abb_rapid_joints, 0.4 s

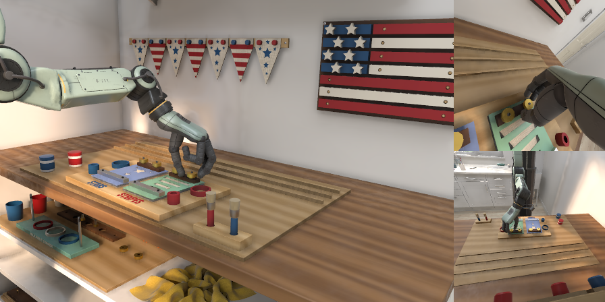R joints -26 7 84 -33 -70 62, 586 138 64, 2 -1 -100, 87 -50 3, 33, tips 18 30 149, 31 81 150, 8 83 150, -13 48 76. Torso joints 811. Base. Camera 192 -825 380, 45 86 -24, 89 -45 2
MoveAbsJ [-25.8,6.8,83.5,-33.3,-69.9,61.7], vmax, fine, tool0;
g_MoveTo 32.7;
Set_thumb [17.6,30.2,148.6];
Set_index [30.7,81.3,150.1];
Set_middle [8.3,82.7,149.9];
Set_ring [-13.3,48.5,76.4];
Set_torso [811.0];
Set_base [0.0,0.0,0.0];

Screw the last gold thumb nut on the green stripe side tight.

MoveAbsJ [-18.9,2.0,89.4,-18.0,-56.7,29.4], vmax, fine, tool0;
g_MoveTo 31.4;
Set_thumb [19.0,30.7,148.5];
Set_index [30.6,81.4,150.2];
Set_middle [8.5,82.0,149.7];
Set_ring [-13.3,48.5,79.4];
Set_base [-0.1,0.0,0.0];
